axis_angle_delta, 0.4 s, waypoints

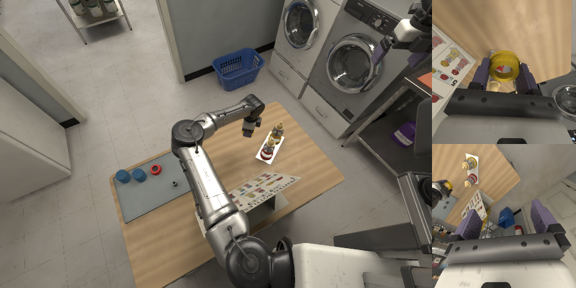R 622 -163 583, 0 0 -100, 0 -100 0, 94. L 589 230 193, 0 0 -100, 99 -16 0, 51. Base. Camera 47 287 1002, 48 10 -87, 13 -99 -4

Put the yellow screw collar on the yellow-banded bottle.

right position: 0.0 0.0 0.0; rotation: 0.93 -0.19 0.32 0.1
left position: 6.6 -14.8 4.0; rotation: -0.02 -0.08 1.00 2.4; gripper: 4.1
base: 0.0 0.0 0.0
